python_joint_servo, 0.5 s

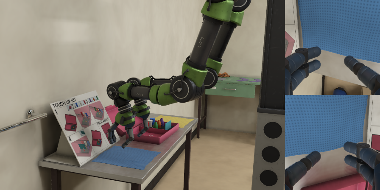R joints -17 12 76 7 -112 18, 511 -91 946, 27 0 -96, 96 0 27, 36, tips 0 -27 145, 12 26 147, -12 26 146. L joints -16 12 77 7 -111 18, 513 93 946, 28 0 -96, -96 0 -28, 36, tips 0 27 146, 12 -26 147, -12 -26 147. Torso joints 844. Base. Camera -100 1437 1418, 35 -92 -17, -93 -35 2
right.servo_j([-0.288, 0.210, 1.333, 0.124, -1.947, 0.312])
right.gripper.move(0.036)
right.move_thumb(0.000, -0.027, 0.145)
right.move_index(0.012, 0.026, 0.147)
right.move_middle(-0.012, 0.026, 0.146)
left.servo_j([-0.285, 0.209, 1.336, 0.120, -1.944, 0.307])
left.gripper.move(0.036)
left.move_thumb(0.000, 0.027, 0.146)
left.move_index(0.012, -0.026, 0.147)
left.move_middle(-0.012, -0.026, 0.147)
torso.move(0.844)
base.move(0.000, 0.000, 0.000)

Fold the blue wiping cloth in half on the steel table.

right.servo_j([-0.256, 0.535, 0.589, 0.167, -1.796, 0.236])
right.move_index(0.012, 0.026, 0.146)
left.servo_j([-0.246, 0.532, 0.593, 0.161, -1.806, 0.227])
left.move_thumb(0.000, 0.026, 0.145)
